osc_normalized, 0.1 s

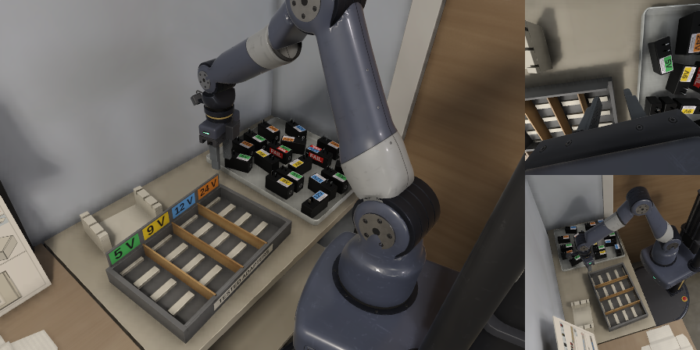R 497 -139 125, -1 1 -100, 0 -100 -1, 43. Base. Camera 53 535 705, 35 -71 -62, -89 -46 3

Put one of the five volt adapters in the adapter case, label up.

[0.033, -0.166, -0.010, 0.001, -0.002, 0.024, 0.22, 0.000, 0.000, 0.000]
